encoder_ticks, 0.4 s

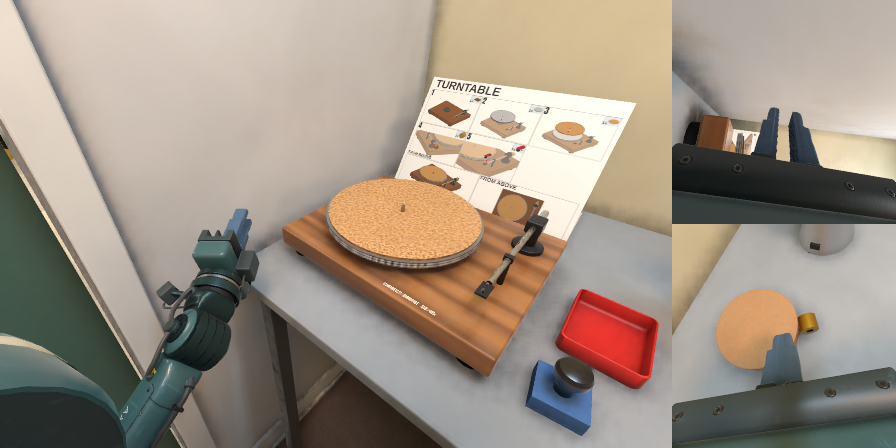R joints 89 33 -88 56 43 -96 -86, 647 -423 96, 20 -68 -71, -96 -27 -1, 0. L joints -16 18 9 133 -44 -31 -31, 453 380 115, 91 37 21, -21 -3 98, 14. Torso joints 245. Base. Head 26 34. Camera 109 39 412, 75 36 -55, 43 -90 0
3063,2420,1050,2681,2541,961,1075,0,1871,2249,2146,3556,1544,1696,1698,14,245,0,0,2048,2340,2431

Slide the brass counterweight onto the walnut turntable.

3034,2495,1047,2846,2530,921,1142,0,1871,2249,2146,3556,1544,1696,1698,14,245,0,0,2048,2340,2431
